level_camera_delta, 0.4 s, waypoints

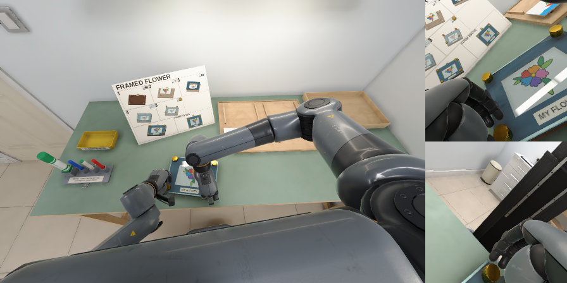R -8 665 187, -2 100 0, 26 0 -96, 31, tips 17 23 123, 26 71 124, 6 70 124, -13 40 67. L -192 665 211, 2 100 -2, -1 -2 -100, 30, tips 17 -23 123, 26 -70 125, 6 -70 124, -13 -40 67. Base. Head -9 57. Camera 1470, 0 84 54, 100 0 0

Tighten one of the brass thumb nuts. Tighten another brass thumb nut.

R500501500500481499501t500500500i500501500m500499500r500500500 L500501499501481502499i500500500m500501500r500500500 B500500500
